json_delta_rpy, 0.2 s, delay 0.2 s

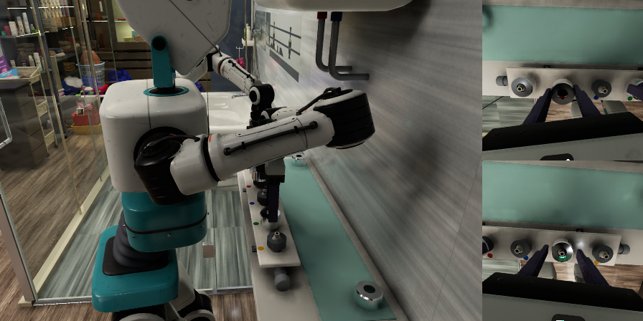R 324 -17 89, 0 1 -100, -26 -97 0, 72. L 359 201 100, 0 0 -100, 0 -100 0, 57. Base. Camera 40 -802 614, 22 88 -41, 97 -25 -1

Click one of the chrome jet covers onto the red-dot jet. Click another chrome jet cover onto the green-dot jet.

{"right": {"position": {"x": 17.2, "y": -38.7, "z": 1.3}}, "left": {"position": {"x": -0.1, "y": 0.2, "z": -12.5}, "grip": 0.37}}
